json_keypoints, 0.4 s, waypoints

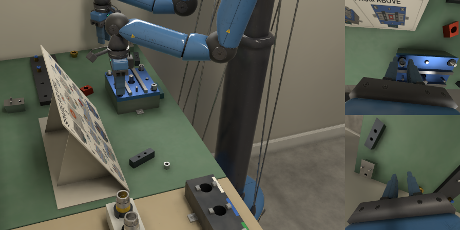R 294 -400 952, 0 0 -100, 87 50 0, 27. L 381 -26 953, 0 0 -100, -25 -97 0, 27. Base. Camera 829 1117 1711, -41 -71 -58, -88 47 4
{"right": {"points": [293.6, -400.2, 1072.0, 273.1, -412.0, 952.0, 314.0, -388.3, 952.0]}, "left": {"points": [381.6, -26.4, 1073.0, 375.5, -49.2, 953.0, 387.3, -3.5, 953.0]}, "base": [0.0, 0.0, 0.000]}

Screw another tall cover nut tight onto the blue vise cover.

{"right": {"points": [292.9, -399.6, 1071.9, 272.3, -411.2, 951.9, 313.4, -387.9, 951.9]}, "left": {"points": [381.3, -25.9, 1073.6, 387.4, -48.7, 953.6, 374.7, -3.2, 953.6]}, "base": [0.4, 0.0, 0.000]}
